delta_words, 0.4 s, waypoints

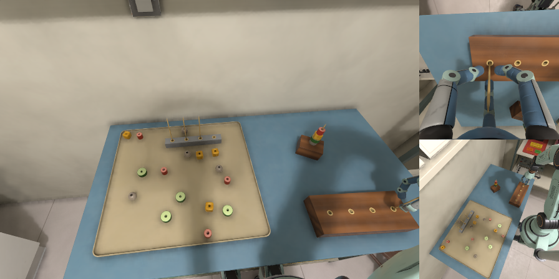R 595 563 201, 0 100 0, -90 0 45, 24, tips 0 -19 146, 17 10 146, -17 10 146. Base. Camera 1469, 0 79 62, 100 0 0

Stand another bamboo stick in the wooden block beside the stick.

R left 10 up 89 away 5 open 1t500501500i500500500m500500500 B500500500
